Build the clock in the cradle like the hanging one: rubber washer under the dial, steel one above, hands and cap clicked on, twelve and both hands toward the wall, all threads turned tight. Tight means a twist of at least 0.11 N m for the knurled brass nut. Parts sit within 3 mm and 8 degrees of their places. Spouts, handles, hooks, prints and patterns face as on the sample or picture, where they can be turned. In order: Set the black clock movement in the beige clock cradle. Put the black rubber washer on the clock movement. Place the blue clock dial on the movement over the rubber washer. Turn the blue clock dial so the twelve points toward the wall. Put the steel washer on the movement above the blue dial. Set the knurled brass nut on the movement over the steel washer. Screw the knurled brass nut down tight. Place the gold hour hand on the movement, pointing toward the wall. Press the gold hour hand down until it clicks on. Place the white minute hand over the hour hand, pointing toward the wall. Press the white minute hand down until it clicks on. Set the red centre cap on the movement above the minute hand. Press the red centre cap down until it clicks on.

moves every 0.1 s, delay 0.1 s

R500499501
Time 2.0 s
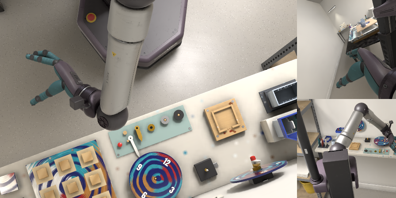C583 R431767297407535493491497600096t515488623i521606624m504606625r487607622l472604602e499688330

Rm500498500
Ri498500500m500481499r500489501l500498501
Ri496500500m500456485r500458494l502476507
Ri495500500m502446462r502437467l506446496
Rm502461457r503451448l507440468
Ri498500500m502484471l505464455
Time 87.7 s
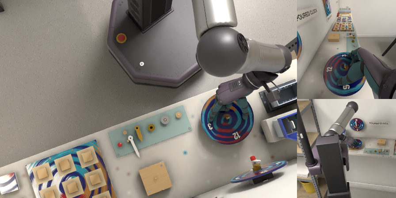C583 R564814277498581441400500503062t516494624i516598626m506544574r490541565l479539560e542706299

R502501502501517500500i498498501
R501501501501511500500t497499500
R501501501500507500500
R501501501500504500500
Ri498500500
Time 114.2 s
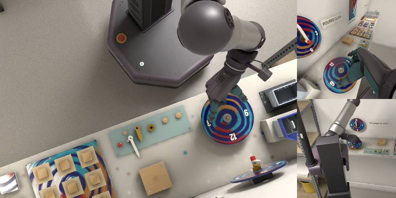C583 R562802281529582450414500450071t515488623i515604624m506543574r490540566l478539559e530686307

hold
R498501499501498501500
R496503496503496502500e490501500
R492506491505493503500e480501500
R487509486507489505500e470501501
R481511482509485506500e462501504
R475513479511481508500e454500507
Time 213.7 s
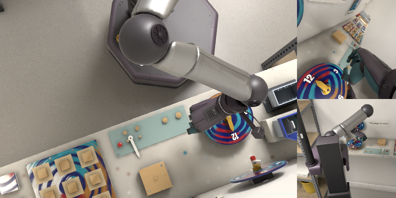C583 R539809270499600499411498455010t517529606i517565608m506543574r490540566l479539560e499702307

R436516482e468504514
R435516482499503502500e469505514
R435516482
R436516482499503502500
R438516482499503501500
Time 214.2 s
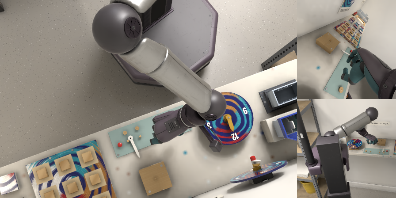C583 R513816262496600499409496458010t517529606i517565608m506543574r490540566l479539560e487703313

R443514484499503501500e478509512
R451512486499502501500
R465508490
R478505494499501501500
R489502498
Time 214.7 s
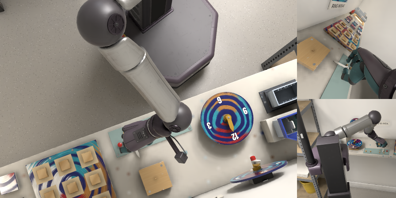C583 R495820257495600498408495460010t517529606i517565608m506543574r490540566l479539560e481706316

R494501500
R496500500
hold
hold
R500499501
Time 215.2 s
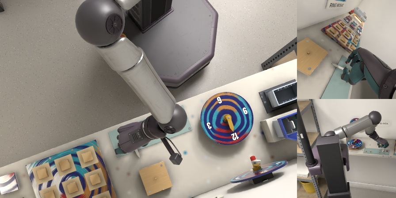C583 R493821256495600498408494461010t517529606i517565608m506543574r490540566l479539560e480707317

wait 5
R501499502
hold
hold
hold
R501504501
R501509502
R502517502
R502521503
R502520503500501501500
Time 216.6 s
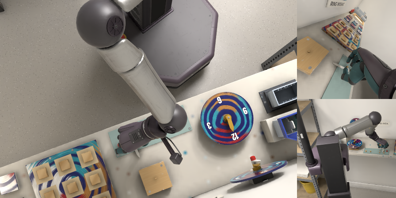C583 R493824256495600497408494461010t517529606i517565608m506543574r490540566l479539560e481710315

R501516502
hold
R500504501500500500500
hold
hold
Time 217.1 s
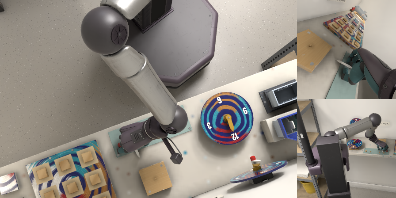C583 R494830257494600498408494462010t517529606i517565608m506543574r490540566l479539560e482713314

hold
Rt500505500i501495500
hold
Ri500495500
Ri500495500
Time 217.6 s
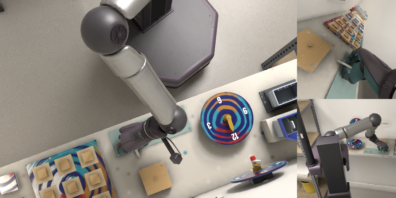C583 R493830257494600498408494462003t517534606i518560608m506543574r490540566l479539560e482713314

Rt500501500i500495500
Rt500502500i501495500
Rt500503500i501495500
Rt500499500i500499499
Rt500501499i500498498m500500499l500500499
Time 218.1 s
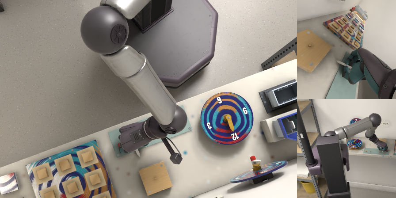C583 R493829257494600498408494462000t517535607i519555609m506543574r490540566l479539560e482713314

Rt501503497i501496497m500500497r500500497l501500497
Rt501503498i501497498
R503499501t501504499i501496499m500500497r500500497l501501497
R504499499i500497499m500500497r500500497l500500498
R506499497m500500497r500500497l500500498e502504498
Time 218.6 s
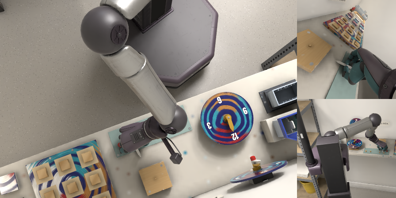C583 R494830257494600498408494462000t518536606i519554608m506543570r490540562l479539556e482713314

R506499494t500503498m500500497r500500497l500500498
R505499493m500500497l500501498
R505499492
R504499492i501496499m500501498r500501499l500501499
R504500493
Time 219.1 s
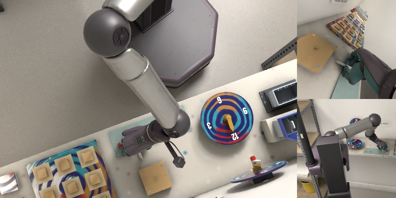C583 R496829253494600498408494462000t518536605i519554608m506544566r490540559l479540553e484714312

hold
Rt500504499r499501499l500501499
hold
R500500501
hold
hold
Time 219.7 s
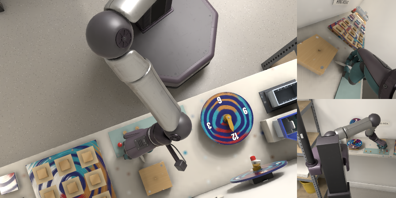C583 R496829252494600498408494462000t517536606i519554608m506544565r490542558l478542552e485715312

Rt501502499i500498499
Rt501500500i500499500
Rt500498500i500502500
Rt500496500i500504500
Rt500490500i499514499m500500502r500500502l500500501
Rt499490501i498513499m500499505r500499504l500498504
Rt500496501i499508500m500499507l500499503
Rt500501500i499501500m500500506r500500504l501499504
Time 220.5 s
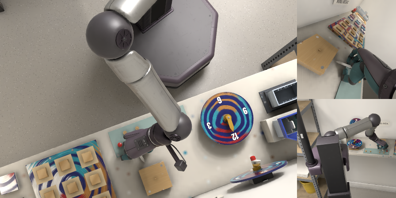C583 R496830252494600498408494462015t517525606i518568607m506543570r490541561l478540555e485715312

Rm500500504r500501503l501499504
R499499503t500501500r500500502
R499499504r500500502
R498499506
R498499506r500499501l500500501
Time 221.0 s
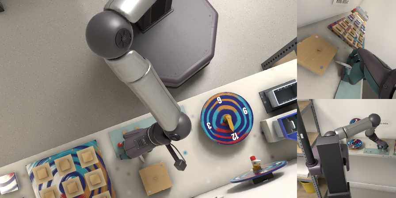C583 R496829253494600498408494462013t517527606i517567607m506543574r490541565l479539559e484715312

R498499507r500499501
R498499507
R498499507
R498499506
R498499506
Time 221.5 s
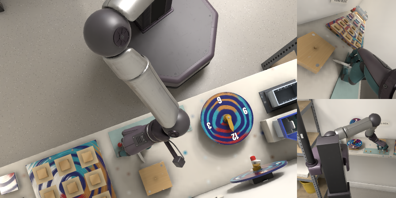C583 R495829255494600498408494462013t517528606i517567607m506543574r490540566l478539560e483714313

R498499506
R498499506
R498499506
R498499506
R498499505
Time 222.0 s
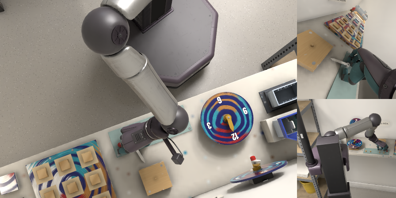C583 R494829257494600498408494462013t517528606i517567607m506543574r490540566l478539560e482713314

hold
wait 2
R499499501500501500500
R498499501
R498499501500502500500
R498499502500502500500
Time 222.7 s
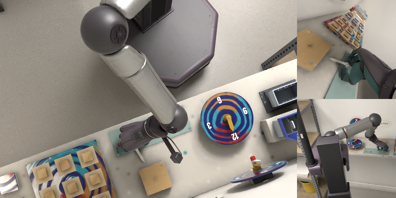C583 R494829257494600498408494462013t517528606i517567607m506543574r490540566l478539560e482713314

R498499502
hold
R499499501500501500500
hold
hold
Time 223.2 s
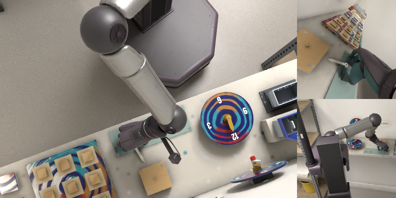C583 R493829258494600498407494464013t517528606i517567607m506543574r490540566l478539560e482713314

hold
hold
R500499500
hold
R501499500
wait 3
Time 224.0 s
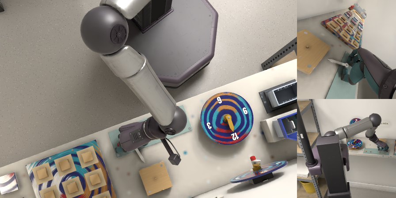C583 R493829257494600498407494464013t517528606i517567607m506543574r490540566l478539560e482713314

R500499501t500505500i500495500
hold
Ri500495500
Ri500495500
Ri500495500
Rt501502500i501495500
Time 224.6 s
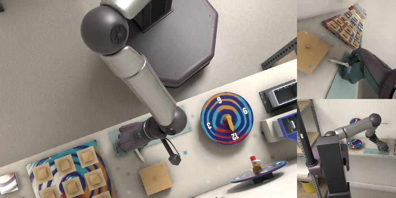C583 R493829257494600498407494464004t517532607i518560608m506543574r490540566l478539560e482713314

Rt500499499i500499499
Rt501502498i501498498m500500499r500500498l501500498
Rt501503498i501497498m500500497r500500497
R500496501r500500497l501501497
R500492501t500504499i500495499m500500497r500500497e495497504
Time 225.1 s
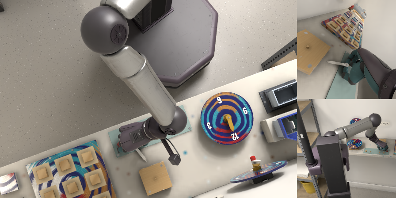C583 R493829257494600498407494464003t518533606i519559607m506543572r490540564l479539558e482713314

R500486501m500500497r500500497l501500498e495492505
R500482501m500500497r500500497l500500498
R500481501t500505498i501495498m500500497r500500497l500500498
R501483502
Rm500500497r500501497l500501498
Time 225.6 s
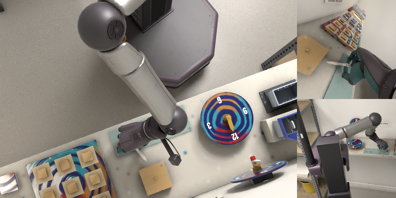C583 R493824257494600498407494464003t517533606i518558608m506543567r490540559l479540554e481709316

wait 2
Rm500501498r500501499l500501498
R500499501
hold
R503498502i501495497m500501499r499501499
R507496503499501500500
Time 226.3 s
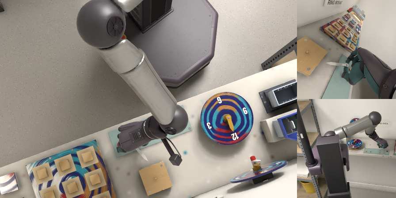C583 R493822257494600498407494464003t517533606i518558608m506544563r490542557l478542551e481708316

R517493506499503499500
R528489510498505499500
R540485513498507499500
R551481516497509499500e519495489
R559479519497511498500e523496487
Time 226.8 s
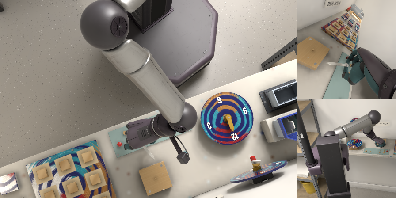C583 R502819260495600497405494470003t517533606i519558608m506545562r489542556l478542551e485706313

R563478521497511498500e525498486
R564477521497511498500
R565477521497511498500
R565478521497512498500
R565479521497512498500e537502484
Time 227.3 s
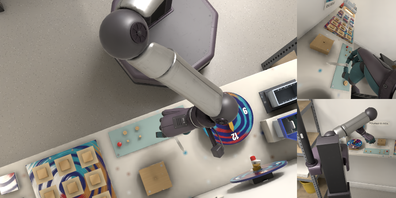C583 R528810266497600492401496485003t517533606i519558608m506545562r489542556l478542551e497704307

R565482521497512498500e539506484
R566486521497511498500e542510484
R563492521497511498500
R557497519497510498500
R544500515498508498500
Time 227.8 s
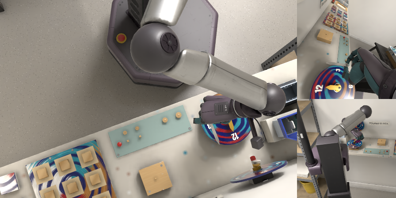C583 R554804274498599488400498501003t517533606i519558608m506545562r489542556l478542551e513708301

R528502510
R515503506499502499500
R507503503
hold
R501501501
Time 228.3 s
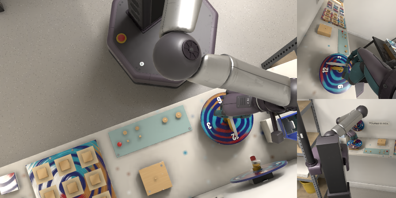C583 R564805277498599487400499507003t517533606i519558608m506545562r489542556l478542551e519710299

R500501501
hold
R500500501
hold
R500499501500501500500
hold
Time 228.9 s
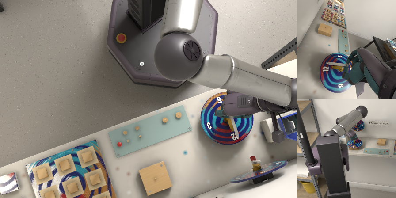C583 R564806277498599487400499507003t517533606i519558608m506545562r489542556l478542551e520710299

hold
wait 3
R499500501
Rt502504498r500501500
hold
hold
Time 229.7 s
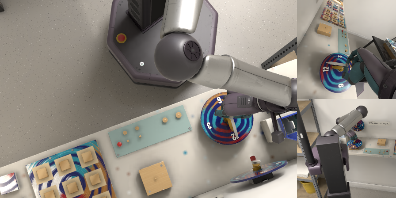C583 R564806277498599487400499508003t518533607i519558608m506545562r490543556l478542551e520710299

hold
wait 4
R499500501500496500500
R499501501500493500500
R499502501500492500500
R500504501499493500500
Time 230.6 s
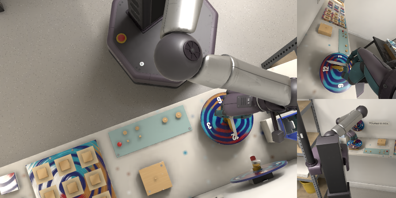C583 R564806277499599487400499503004t519533607i519558608m506545562r490543556l478542551e519710299

R500506501
R500508501
R500508501
R500509501t499504498
R499509501
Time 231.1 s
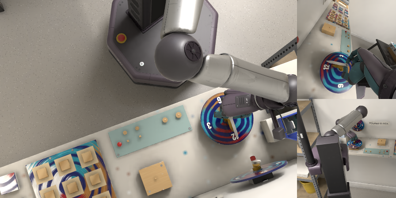C583 R564809277499599486400499499004t519533607i519558608m506545562r490543556l478542551e520711299

R499509501
R499507501e499508499
R500505501
R500503501
R499502501
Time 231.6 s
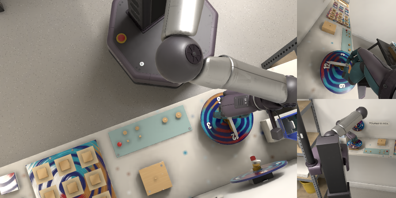C583 R564812277499599486400499499003t518533606i519558608m506545562r490543556l478542551e520714298

hold
R499501501
hold
hold
R500500501
hold
